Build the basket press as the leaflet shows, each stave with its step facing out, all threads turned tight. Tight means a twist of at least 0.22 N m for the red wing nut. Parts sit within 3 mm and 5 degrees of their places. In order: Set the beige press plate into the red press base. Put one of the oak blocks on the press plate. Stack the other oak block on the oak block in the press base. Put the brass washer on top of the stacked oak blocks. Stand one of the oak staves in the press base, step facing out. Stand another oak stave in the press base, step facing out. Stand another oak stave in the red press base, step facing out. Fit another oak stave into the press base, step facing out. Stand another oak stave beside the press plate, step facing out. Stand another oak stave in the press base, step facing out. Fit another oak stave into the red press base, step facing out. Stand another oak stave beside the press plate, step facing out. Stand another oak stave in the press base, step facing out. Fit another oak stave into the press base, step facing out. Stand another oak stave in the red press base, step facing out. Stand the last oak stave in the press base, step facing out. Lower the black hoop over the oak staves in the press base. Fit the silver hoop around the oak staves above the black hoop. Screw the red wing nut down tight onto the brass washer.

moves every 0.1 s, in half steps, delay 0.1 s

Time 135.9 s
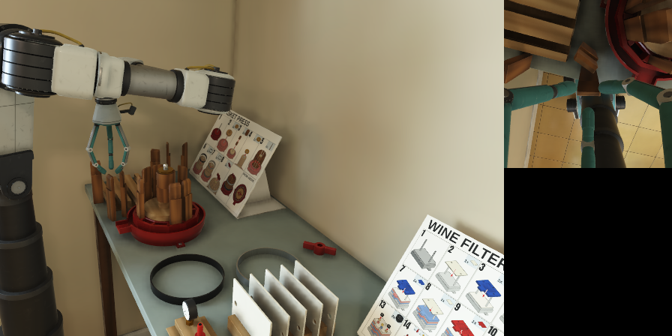C522 R399625549500600500525500403030t500478699i518511700m482511699e477553507

R496502500
R496518500500506498500
R496536498500510498500
R498550498
R496554498
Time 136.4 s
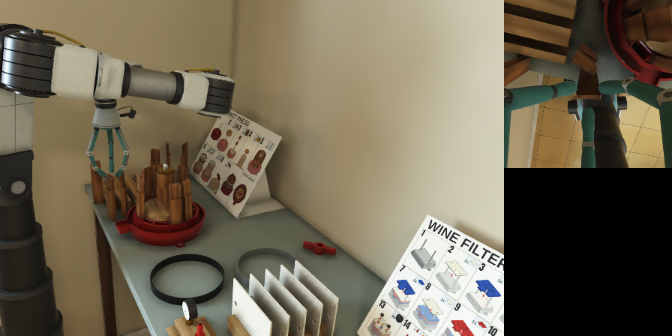C522 R399629548500600500522500402030t500478699i518511700m482511699e477555507

R498540500500502500500
hold
hold
Rt500503500i497499500m502499500
Rt500505500i496498500m503498500
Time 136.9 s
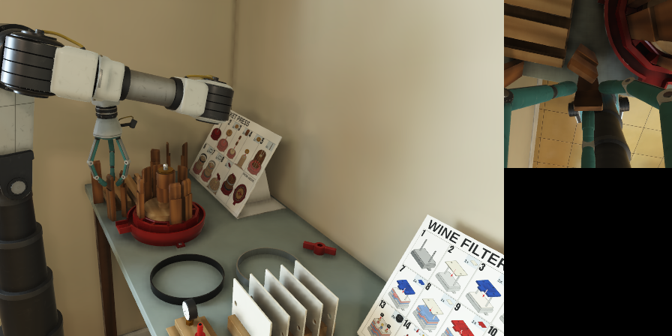C522 R399635548500600500520500402030t500478699i518511700m482511699e476559506

Rt500505500i496497500m503498500
Rt500505500i496497500m503498500
Rt500505500i496497500m503498500
Rt500505500i495498500m503498500
Rt500505500i495498500m503498500
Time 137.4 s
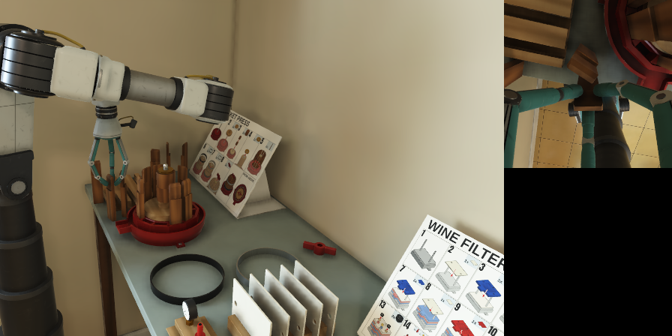C522 R399635548500600500520500402016t500487699i512506700m487508699e476559506

Rt500505500i495498500m504498500
Rt500505500i495497500m499500500
Rt500499500i495497500
Ri494497500
Rt500504499i496498498m506497499
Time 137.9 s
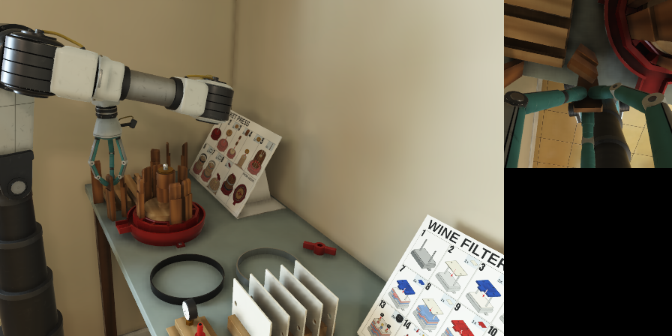C522 R399635548500600500520500402009t500491700i506503700m486508700e476559506

Rt500510497i491496495m512494496
Rt500514495i486493492m517491493
R496494498t500512495i485492493m517490493
R499470488500498500500
R500440476
